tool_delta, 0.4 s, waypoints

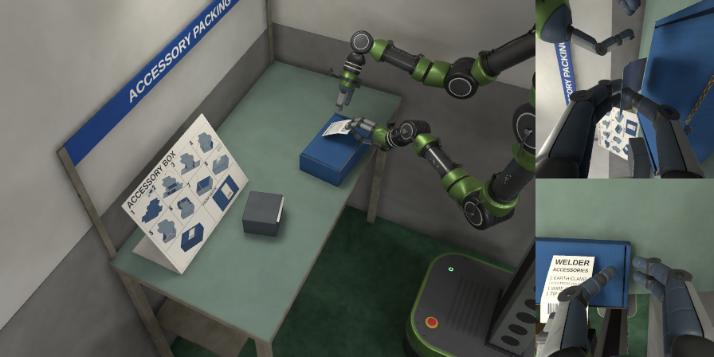R 200 1297 1439, -12 99 5, 44 1 90, 21, tips 0 -20 145, 12 19 147, -12 19 147. L 219 1294 1315, -83 10 56, 8 100 -6, 0, tips 0 4 143, 12 -7 147, -12 -7 147. Base. Camera 2259, -4 76 65, 100 5 0

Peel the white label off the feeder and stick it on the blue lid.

R500493501500500500501t500501500i500499500m500500500 L499510501495500500500t500477486i500522488m500524486 B500500500
